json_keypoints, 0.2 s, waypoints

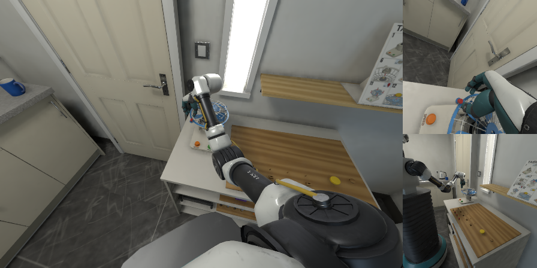R 621 -248 216, 0 0 -100, 90 44 0, 27, tips 15 26 125, 24 67 126, 6 68 126, -10 40 66, -21 39 60. Base. Head -26 47. Camera 72 -38 705, 60 -30 -74, -44 -90 1
{"arm": {"points": [620.5, -247.7, 336.3, 599.9, -258.2, 216.2, 641.7, -237.4, 216.3], "thumb": [15.0, 25.6, 124.6], "index": [23.7, 67.0, 125.7], "middle": [6.4, 67.5, 125.6], "ring": [-9.8, 40.3, 65.8], "little": [-21.4, 39.5, 59.7]}, "base": [0.0, 0.0, 0.000], "head": [-0.455, 0.822]}

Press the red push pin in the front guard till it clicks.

{"arm": {"points": [620.4, -247.5, 336.2, 599.7, -257.8, 216.2, 641.0, -237.3, 216.2], "thumb": [14.9, 26.5, 124.5], "index": [23.6, 67.1, 125.7], "middle": [6.3, 67.1, 125.7], "ring": [-9.9, 40.2, 65.4], "little": [-21.2, 39.5, 59.8]}}
